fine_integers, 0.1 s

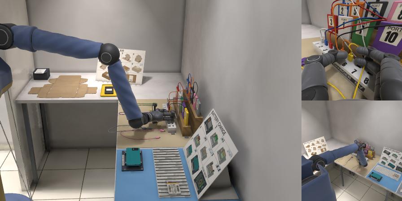R 354 -1144 66, 72 -68 -12, -68 -73 9, 20, tips 0 -22 158, 15 21 160, -15 20 160. Base. Camera -1538 -1182 1012, 91 8 -42, 10 -99 3
35365,-114437,6626,18983,-6592,16253,1993,0,-2191,15835,1517,2053,15988,-1517,2050,15993,0,0,0

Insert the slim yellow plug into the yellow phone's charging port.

33873,-112938,7006,18978,-6581,16265,2013,0,-2180,15835,1517,2092,16017,-1517,2124,16000,-3,3,1
